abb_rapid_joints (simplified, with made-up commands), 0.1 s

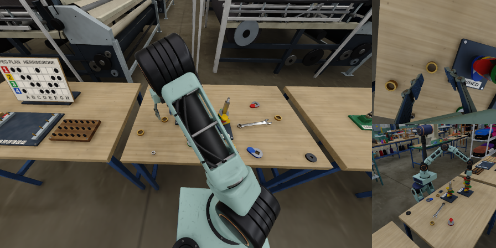R joints -46 45 -22 82 18 57 -11, 520 298 916, -1 -1 -100, 51 -86 0, 67. Torso joints 357. Base. Camera -4 139 1487, 62 3 -78, 5 -100 0
MoveAbsJ [-45.6,45.4,-22.2,81.7,18.3,57.4,-11.4], v10, fine, tool0;
g_MoveTo 67.2;
Set_torso [357.3];
Set_base [0.0,0.0,0.0];

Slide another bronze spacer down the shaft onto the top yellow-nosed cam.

MoveAbsJ [-45.5,46.6,-21.9,80.1,18.7,57.3,-10.9], v100, fine, tool0;
Set_base [0.0,-0.2,0.0];
